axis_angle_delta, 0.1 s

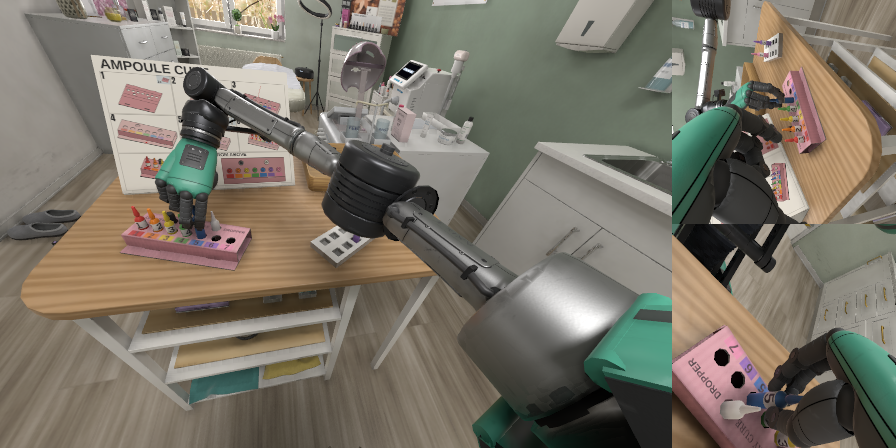R 593 -11 893, 10 27 -96, -94 34 0, 8, tips 15 35 125, 24 60 126, 6 56 125, -11 43 56, -22 42 51. L 540 314 1008, 59 -21 -78, 32 95 -1, 61, tips 15 5 124, 15 -99 126, 6 -44 74, -10 -40 66, -21 -39 60. Base. Head -30 28. Camera 188 -45 1199, 63 -44 -65, -48 -87 12

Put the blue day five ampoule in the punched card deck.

right position: 0.0 0.0 -1.2; rotation: -0.82 -0.57 -0.01 1.2; gripper: 0.0; thumb: 0.2 0.9 -0.3; index: -0.1 -0.7 -0.2; middle: 0.0 -0.3 -0.2; ring: 0.0 0.0 0.0; little: 0.0 0.0 0.0
left position: 0.0 0.0 0.0; gripper: 6.1; thumb: 0.0 0.1 0.0; index: 0.0 0.0 0.0; middle: 0.0 0.0 -0.1; ring: 0.0 0.0 0.0; little: 0.0 0.0 0.0
base: 0.0 0.0 0.0
